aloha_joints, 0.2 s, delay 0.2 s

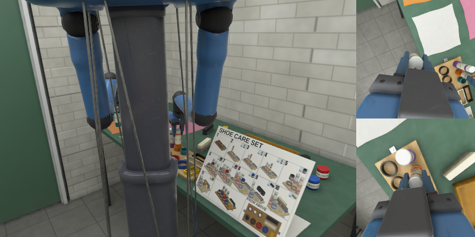R joints -17 7 87 1 -79 -4, 519 -73 117, 24 10 -97, 37 -93 0, 33. L joints 5 6 108 0 -88 0, 556 259 239, 44 4 -90, 9 -100 0, 35. Torso joints 837. Base. Camera -823 -110 680, 94 2 -33, 1 -100 -3
[0.088, 0.103, 1.887, -0.005, -1.531, 0.004, 0.37, -0.304, 0.130, 1.517, 0.021, -1.384, -0.077, 0.36, 0.837, 0.000, 0.000, 0.000]

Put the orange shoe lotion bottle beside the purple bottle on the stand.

[0.088, 0.102, 1.889, -0.006, -1.532, 0.004, 0.00, -0.305, 0.131, 1.478, 0.021, -1.345, -0.077, 0.00, 0.837, 0.000, 0.000, 0.000]
